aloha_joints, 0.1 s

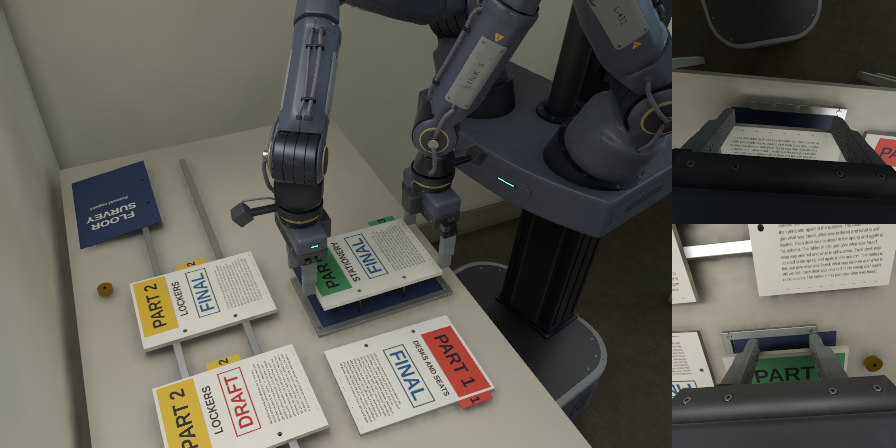R joints -7 70 21 67 -47 59 -120, 571 -10 808, 2 0 -100, -23 -97 0, 57. L joints -35 51 -12 118 -22 23 35, 348 44 806, -2 1 -100, 23 97 1, 110. Torso joints 518. Base. Camera 938 590 1510, -45 -62 -65, -81 59 0
[-0.618, 0.898, -0.207, 2.064, -0.390, 0.407, 0.615, 1.00, -0.131, 1.228, 0.359, 1.176, -0.827, 1.030, -2.100, 0.52, 0.518, 0.000, 0.000, 0.000]

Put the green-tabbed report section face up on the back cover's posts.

[-0.616, 0.931, -0.220, 2.055, -0.399, 0.359, 0.619, 1.00, -0.124, 1.252, 0.357, 1.176, -0.826, 1.018, -2.107, 0.52, 0.518, 0.000, 0.000, 0.000]
